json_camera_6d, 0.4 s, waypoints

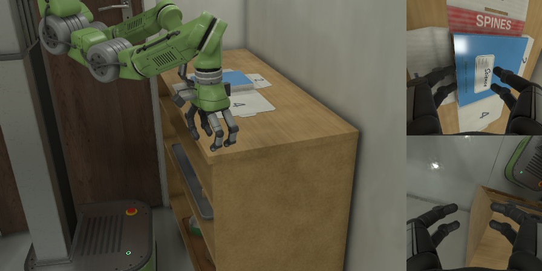R 19 15 1037, 5 90 44, -54 -35 77, 55, tips 18 -35 135, 18 35 135, -18 36 136, -18 -36 136. L -1 -203 1569, 45 75 48, 86 -52 0, 66, tips 18 41 142, 18 -41 143, -18 -41 142, -18 41 142. Base. Camera 545, -5 -90 -44
{"right": {"position": [0.019, 0.015, 1.037], "rotation": [-0.841, 0.271, -0.467, -0.538, -0.348, 0.767], "gripper": 0.055, "thumb": [0.018, -0.035, 0.135], "index": [0.018, 0.035, 0.135], "middle": [-0.018, 0.036, 0.136], "ring": [-0.018, -0.036, 0.136]}, "left": {"position": [-0.001, -0.203, 1.569], "rotation": [-0.245, -0.415, 0.877, 0.857, -0.516, -0.005], "gripper": 0.066, "thumb": [0.018, 0.041, 0.142], "index": [0.018, -0.041, 0.143], "middle": [-0.018, -0.041, 0.142], "ring": [-0.018, 0.041, 0.142]}, "base": [0.000, 0.000, 0.000]}

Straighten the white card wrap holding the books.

{"right": {"position": [0.019, 0.016, 1.037], "rotation": [-0.840, 0.272, -0.469, -0.540, -0.346, 0.767], "gripper": 0.054, "thumb": [0.018, -0.036, 0.136], "index": [0.018, 0.036, 0.136], "middle": [-0.018, 0.035, 0.136], "ring": [-0.018, -0.036, 0.136]}, "left": {"position": [-0.007, -0.211, 1.563], "rotation": [-0.245, -0.413, 0.877, 0.855, -0.518, -0.005], "gripper": 0.067, "thumb": [0.018, 0.040, 0.142], "index": [0.018, -0.041, 0.143], "middle": [-0.018, -0.040, 0.142], "ring": [-0.018, 0.041, 0.143]}, "base": [0.000, -0.001, 0.000]}
